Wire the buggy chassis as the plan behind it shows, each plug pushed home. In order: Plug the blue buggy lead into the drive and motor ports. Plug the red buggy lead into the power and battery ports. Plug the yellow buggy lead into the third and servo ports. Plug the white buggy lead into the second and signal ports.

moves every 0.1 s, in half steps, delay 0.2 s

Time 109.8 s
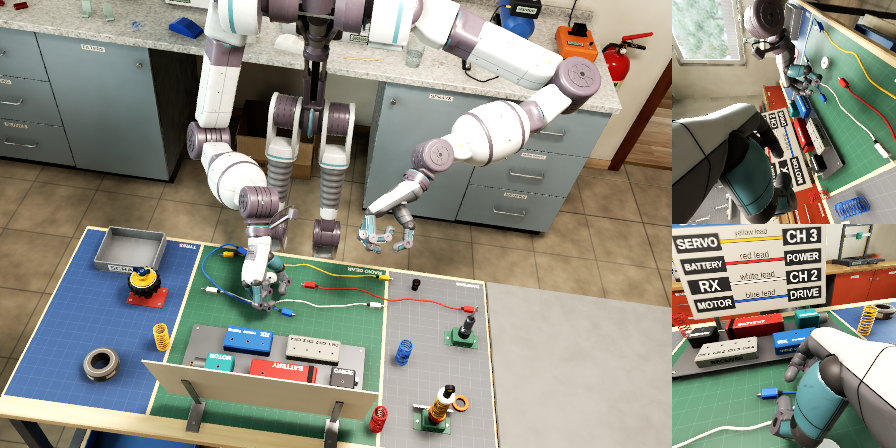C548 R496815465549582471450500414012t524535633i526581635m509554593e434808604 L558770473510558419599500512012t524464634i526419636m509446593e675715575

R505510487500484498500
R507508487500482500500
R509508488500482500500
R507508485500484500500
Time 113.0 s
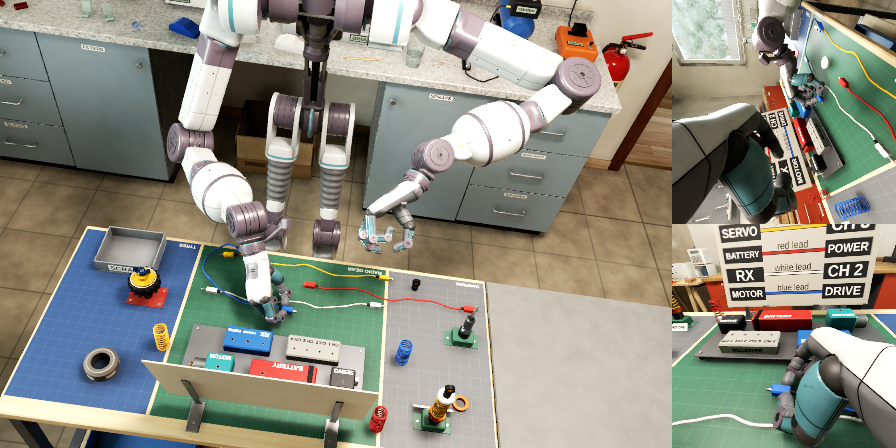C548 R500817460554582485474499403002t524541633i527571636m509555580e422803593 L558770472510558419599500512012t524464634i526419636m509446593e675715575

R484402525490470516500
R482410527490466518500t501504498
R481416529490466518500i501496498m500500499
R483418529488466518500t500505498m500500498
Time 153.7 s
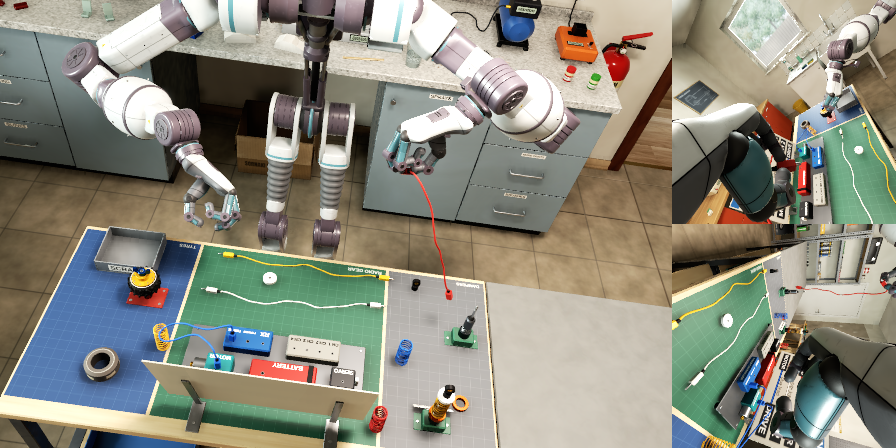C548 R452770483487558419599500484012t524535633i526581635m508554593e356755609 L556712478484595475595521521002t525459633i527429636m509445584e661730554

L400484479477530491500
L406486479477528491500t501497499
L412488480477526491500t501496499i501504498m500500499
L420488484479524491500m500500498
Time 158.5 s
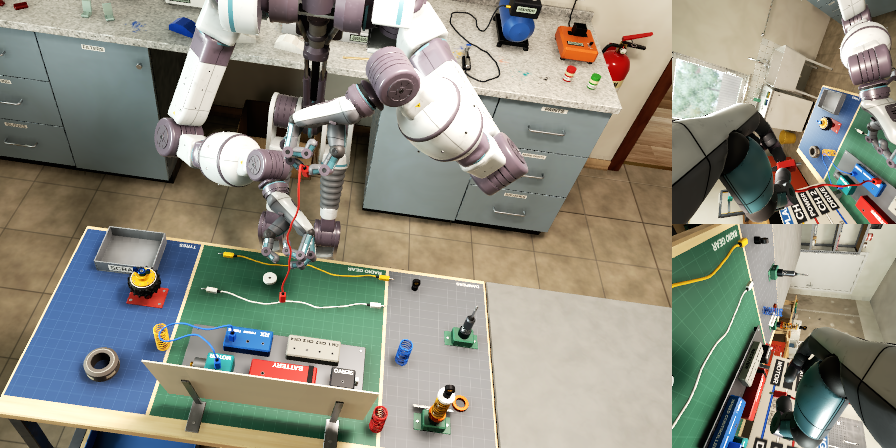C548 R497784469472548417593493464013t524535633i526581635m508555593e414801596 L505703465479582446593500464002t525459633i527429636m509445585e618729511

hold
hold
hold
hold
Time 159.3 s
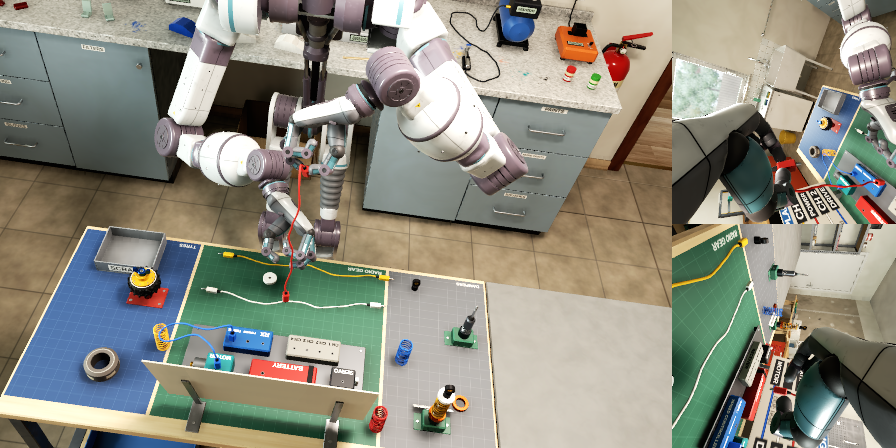C548 R497784469472548417593493464013t524535633i526581635m508555593e414801596 L505703465479582446593500464002t525459633i527429636m509445585e618729511

hold
hold
hold
hold
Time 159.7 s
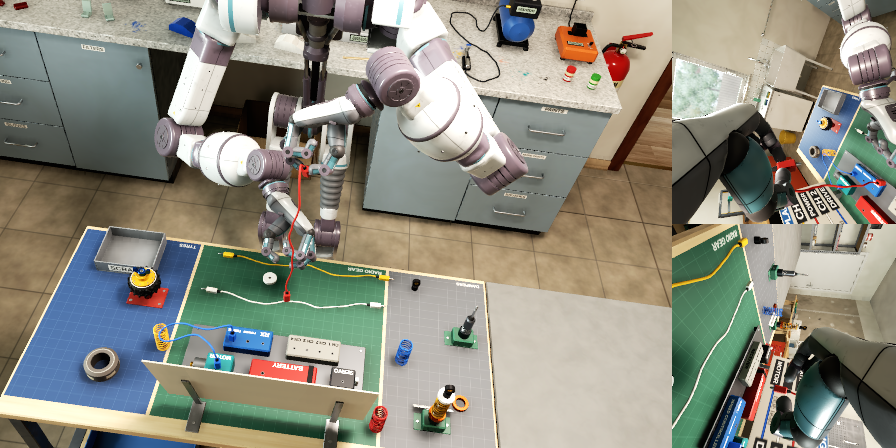C548 R497784469472548417593493464013t524535633i526581635m508555593e414801596 L505703465479582446593500464002t525459633i527429636m509445585e618729511

hold
hold
hold
hold
hold
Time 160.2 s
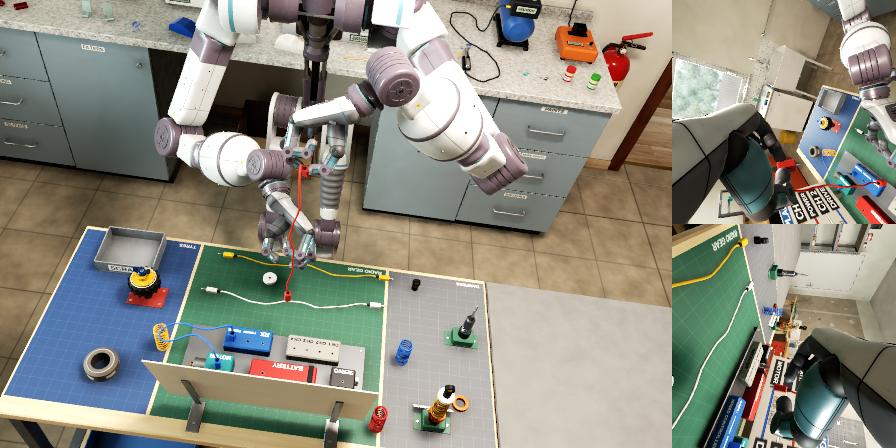C548 R497784469472548417593493464013t524535633i526581635m508555593e414801596 L505703465479582446593500464002t525459633i527429636m509445585e618729511

hold
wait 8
R502502492502492498500
R504504484502482498500
R503506478502474500500
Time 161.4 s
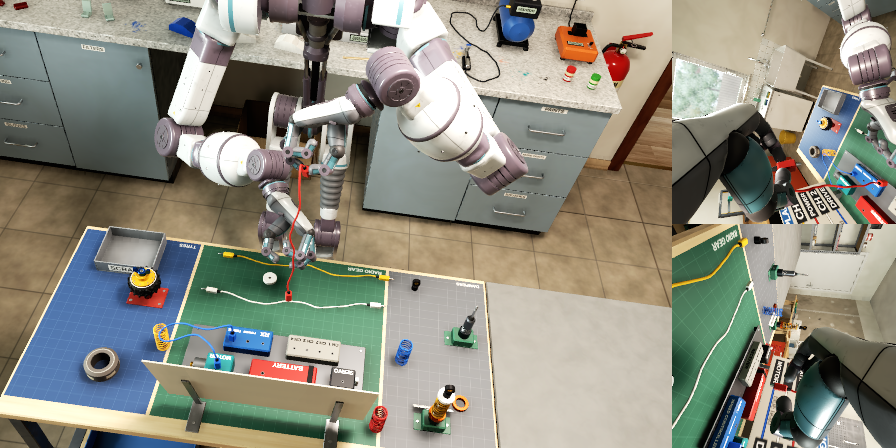C548 R497784469472548417593493464013t524535633i526581635m508555593e414801596 L505703465479582446593500464002t525459633i527429636m509445585e618729511

R503508476502470498500 L498500498
R502506472502470498500
R504506472502468498500
R504506472502468498500
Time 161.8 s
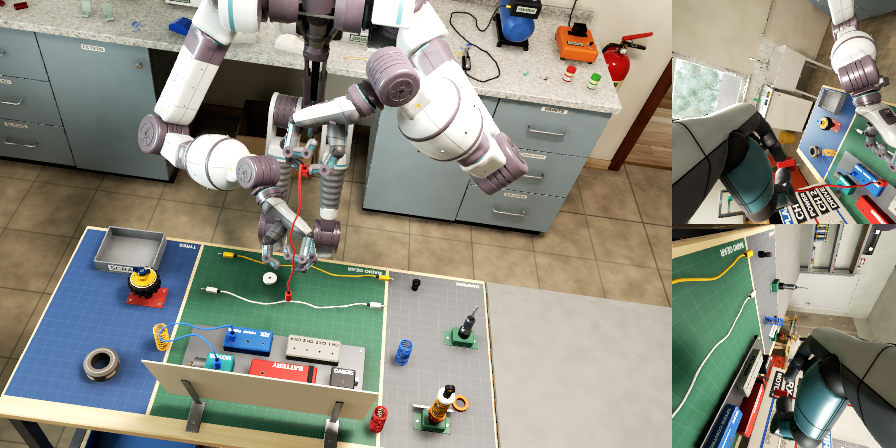C548 R499785466485549414598493479013t524535633i526581635m508555593e403793589 L505703465479582446593500464002t525459633i527429636m509445585e618729511

R502506474503468497500
R502506472505468497500
R503506470502470498500
R504504464502474498500e461424436
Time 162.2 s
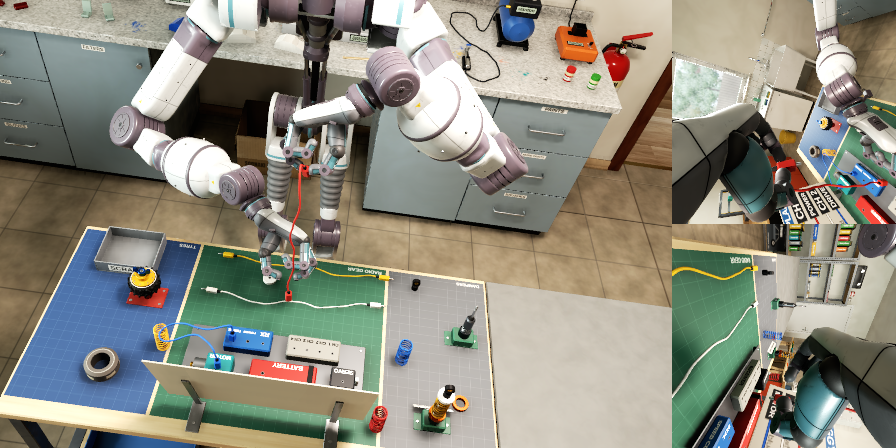C548 R501786459507551414600492503013t524535633i526581635m508555593e385775575 L505703465479582446593500464002t525459633i527429636m509445585e618729511

R505502460502480498500e479436440
R507498463502488498500
R507496469
R506500485
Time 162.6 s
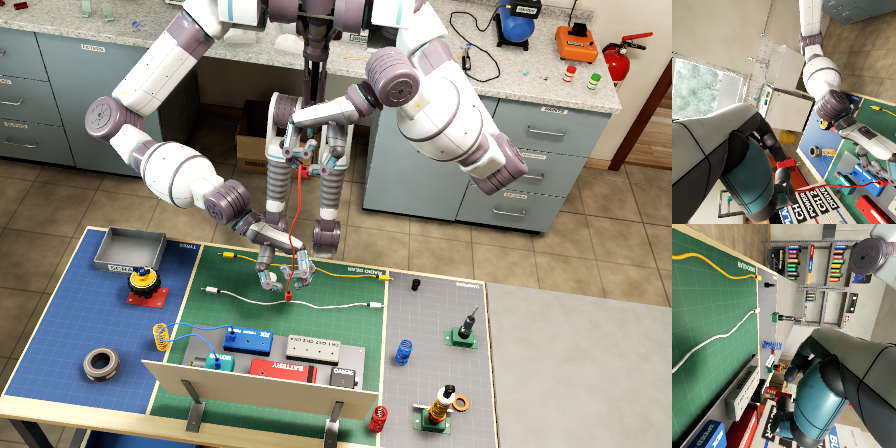C548 R503787452521551417598492519013t524535633i526581635m508555593e380763563 L505703465479582446593500464002t525459633i527429636m509445585e618729511

hold
hold
Rt500502500i500498500
Rt499506500i500495500
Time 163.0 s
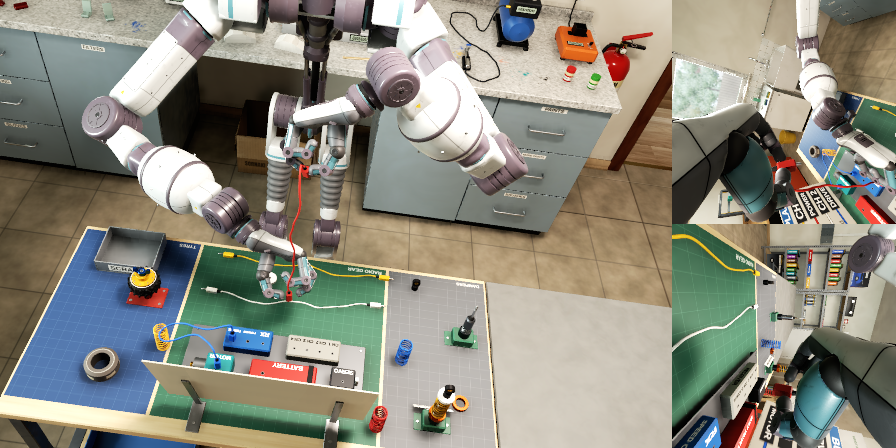C548 R504786449522552417597491520013t524535633i526581635m508555593e381762561 L505703465479582446593500464002t525459633i527429636m509445585e618729511

hold
Rt500503500i501495500
Ri501495500
Rt500501500i500495500
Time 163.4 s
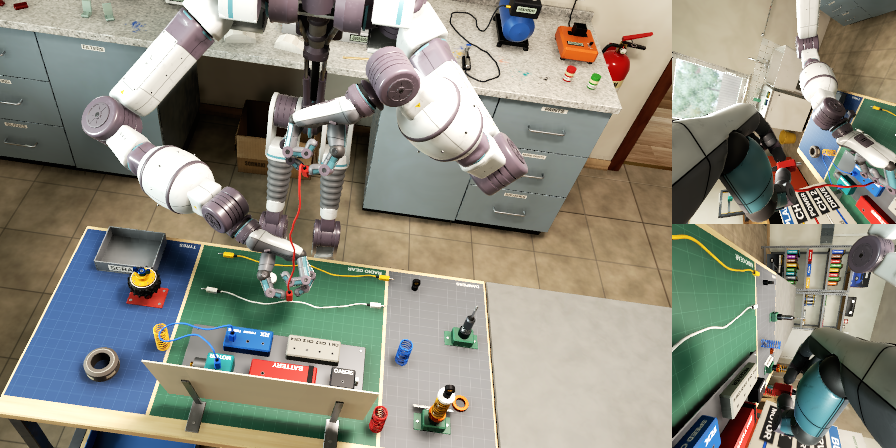C548 R503786449522552417597491520006t524540633i526577635m508554593e381762561 L505703465479582446593500464002t525459633i527429636m509445585e618729511

Rt500503500i500495500
Rt500500499i500499499
Rt501502498i501498498m500500497
Rm500499496
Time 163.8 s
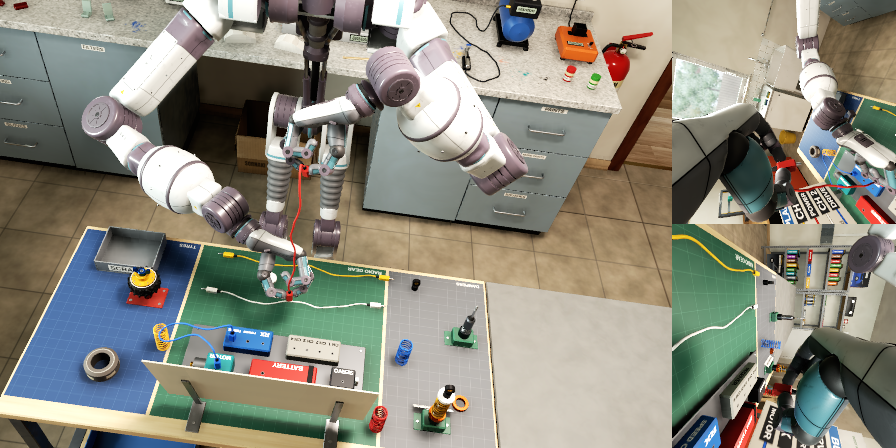C548 R503786449522552417597491520002t524541634i527572636m508554593e381762561 L505703465479582446593500464002t525459633i527429636m509445585e618729511

Rt501504499i501497499m500500496
Rt500503499i500497499m500500496
Rm500500496
Rt500503499m500500496
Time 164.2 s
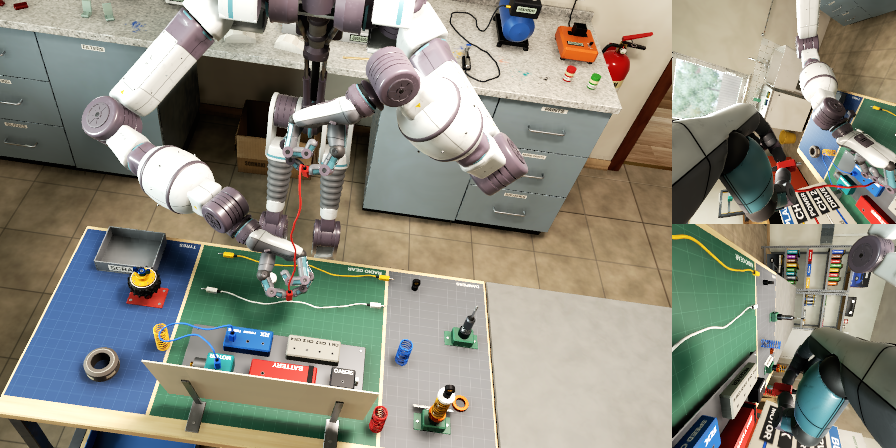C548 R503786449522552417597491520002t524541633i528572635m508554589e381762561 L505703465479582446593500464002t525459633i527429636m509445585e618729511

Rm500500496
R499500496500502500500t501504499i501496499m500500496 L499504496t500497499i501503498
R494502480498508500500t501507497i501493497m500501497 L497518477495504503500t500496499i501504498m500500499
R489504460498516498500t501508497i501492497m500501497 L494536454490508506500m500500497
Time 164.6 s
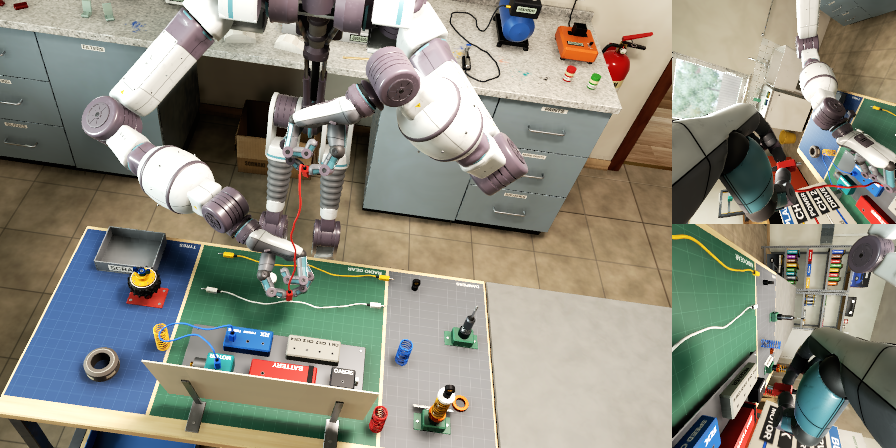C548 R503786449522552417597491520001t524542633i527572635m508554583e381762561 L505703465479582446593500464002t525459633i527429636m509445585e618729511

R481506438498526498500t501508497i501492496 L491556430486512509500
R479504421497534497500 L489566415481516510500i501504498m500499497
R474506414495538497500m500500499 L488572409479516512500t501496498i501505497m500499498
R475506412495540497500 L488570409479516512500t501495498m500499498
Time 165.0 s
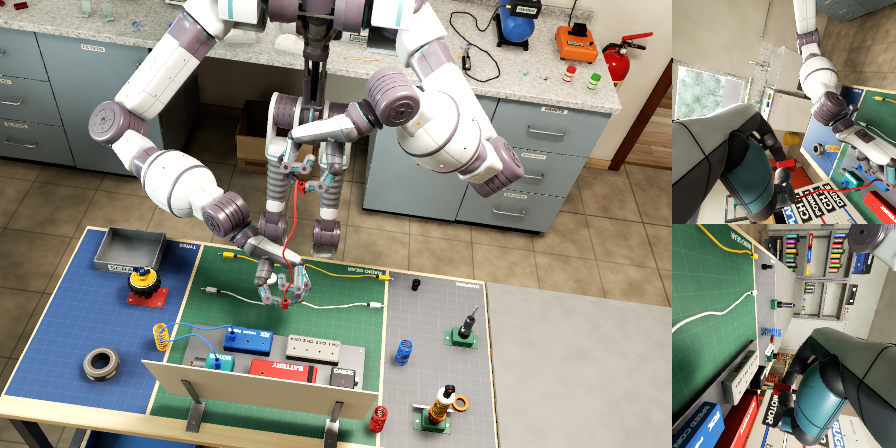C548 R500787439511551415599490507001t524542633i527571635m508555580e390770561 L503712454472577442591501458001t524459634i527429636m509445582e616738514

R474504414495540497500 L488570411477516511500t501494498i501506497m500500498
R476506417493538496500 L487568413477516509500t501493498i501507497
R478518425495534497500 L488562426482514508500t501492497i501508496
R481532438495528497500 L491546441486510507500t501492497i501509495
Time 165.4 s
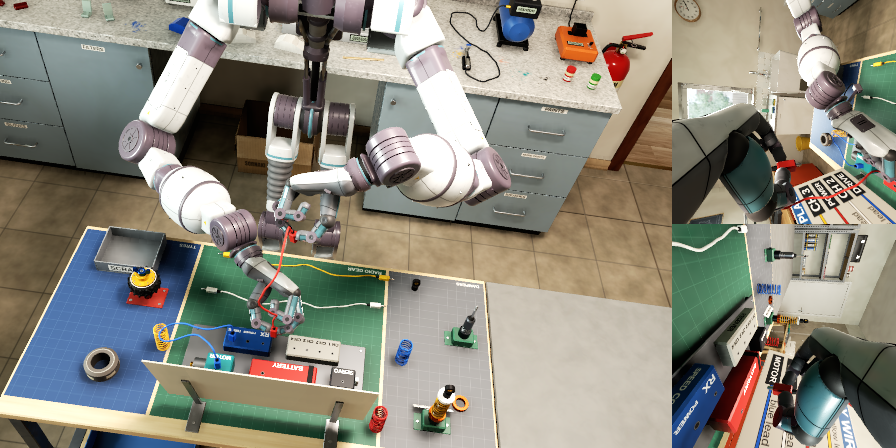C548 R495788423492549413598487484001t524542633i527571635m509555579e403780561 L500724437460566437585501448002t525459633i528429635m509444580e613745516

R490542465496518499500 L495526468
R496544489 Lt501493497i502507496
R500526502e520516513 L500498502498500502500t501494498
Lt501497499i501504498
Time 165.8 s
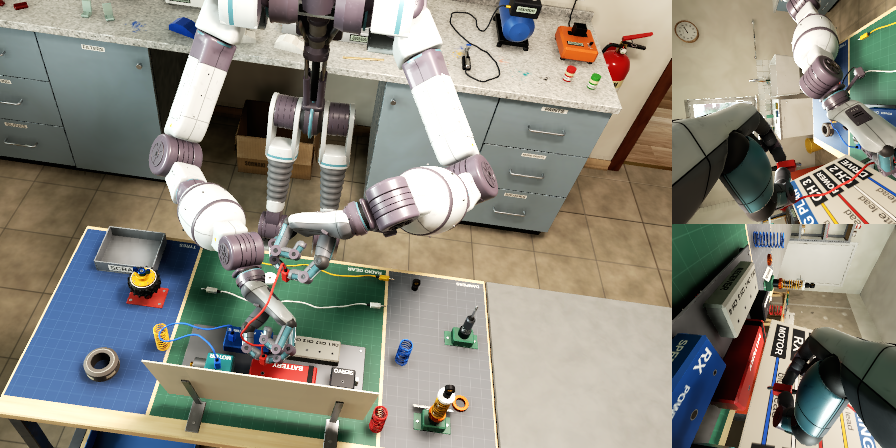C548 R490794411477547415593484466001t524542633i527571635m509555579e420788561 L498734425452558435581501441001t525458633i527429635m509445579e608751517

hold
hold
R500500498
hold
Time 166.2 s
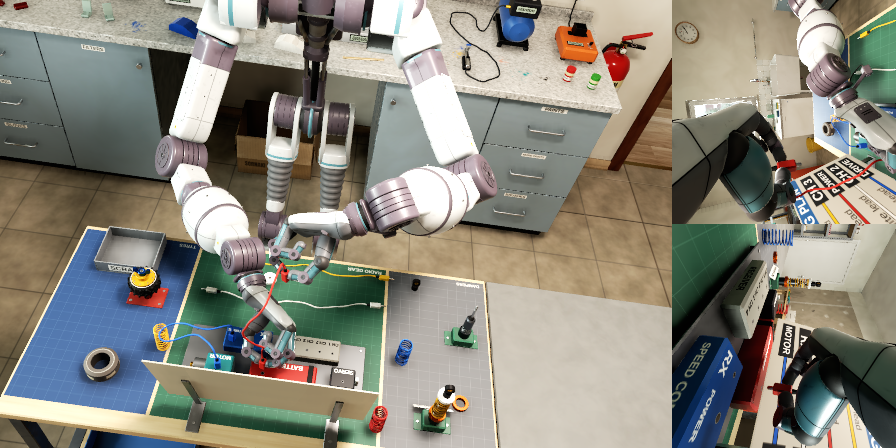C548 R490797411476547415593484466001t524542633i527571635m509555579e422790562 L498734425451557434581500441001t525459633i528429635m509445579e608751517

hold
hold
R501506494503500505500
R500510490506500510500
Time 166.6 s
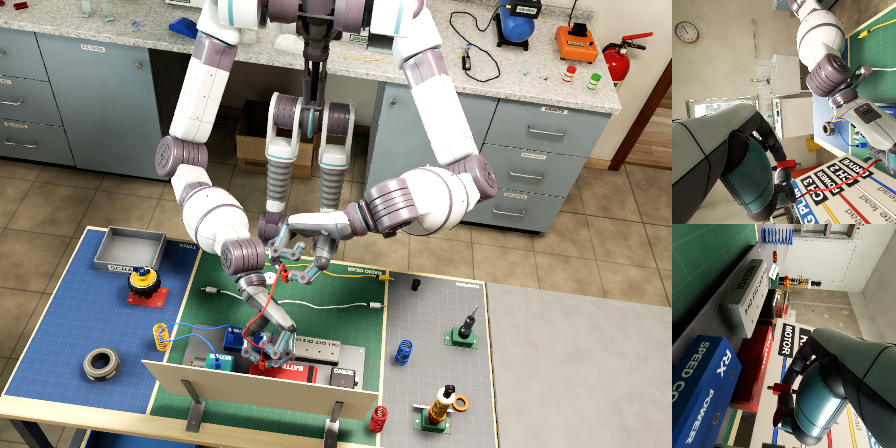C548 R490797411476547415593484465001t524542633i527571635m509555579e422790562 L498734425452557434581500441002t525459633i527429635m509445579e608751517

R500508492
R500508498503500503500
R500508500
R500506500
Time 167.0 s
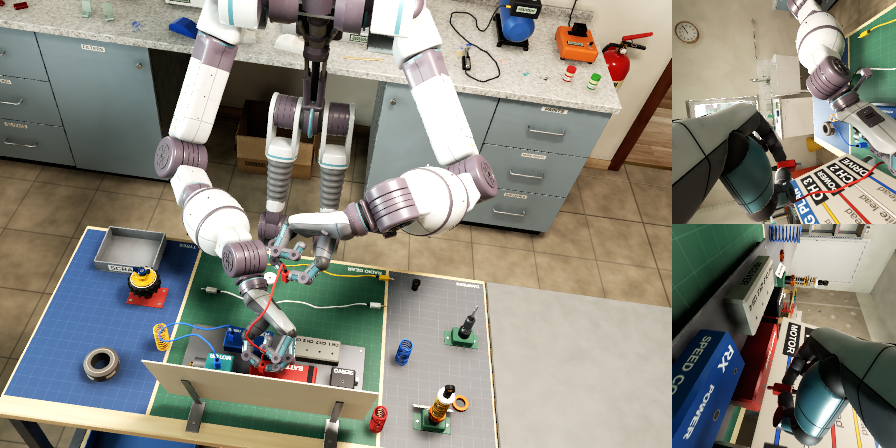C548 R490799409474548416593489465001t524542633i527571635m509555579e423788560 L498734425452557434581501441002t525459633i527429635m509445579e608751517

R500508500
R500510500
hold
hold
